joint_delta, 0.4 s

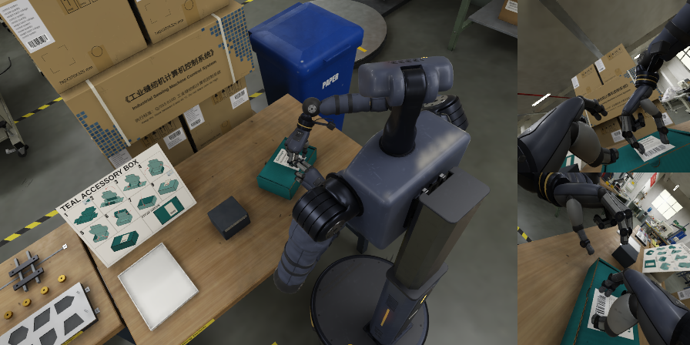R joints 51 30 -68 87 -90 65 121, 475 -37 893, 0 4 -100, -21 98 4, 41, tips 15 19 124, 23 75 126, 6 75 125, -10 40 66, -21 39 59. L joints 6 20 -77 110 -90 -84 100, 393 22 959, 90 -1 -44, -44 -19 -88, 62, tips 15 -8 125, 24 -85 126, 6 -85 125, -10 -40 66, -21 -39 60. Torso joints 780. Base. Camera -263 525 2047, 55 -28 -79, -60 -79 -14

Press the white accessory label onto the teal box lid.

R497494498486500497489501t500500500i500500500m500500500r500500499l500500500 L500500500500500500500501t500500500i500500500m500500500r500500499l500500500 B500500500
